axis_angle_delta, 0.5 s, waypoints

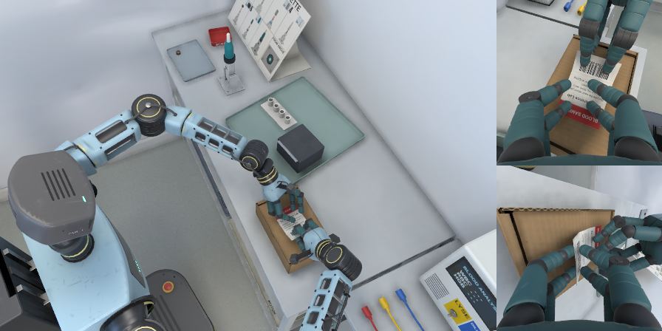R 548 -166 108, 10 69 -72, 11 71 70, 2, tips 18 -11 130, 19 8 131, -19 9 131, -19 -9 131. L 563 -100 105, 18 -65 -74, -97 -23 -3, 22, tips 19 19 131, 19 -19 131, -19 -19 131, -19 19 131. Base. Camera 191 -422 1174, 29 43 -86, 83 -56 0

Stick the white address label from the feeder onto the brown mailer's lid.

right position: 0.0 0.0 0.0; rotation: -0.42 0.81 0.42 0.1; gripper: 2.4; thumb: 0.0 -1.3 0.1; index: 0.0 0.8 0.0; middle: 0.0 0.8 0.0; ring: 0.0 -1.3 0.0
left position: 0.0 0.0 -0.7; rotation: -0.01 1.00 0.05 0.3; thumb: 0.0 0.0 0.0; index: 0.0 0.0 0.0; middle: 0.0 0.0 0.0; ring: 0.0 0.1 0.0
base: 0.0 0.0 0.0
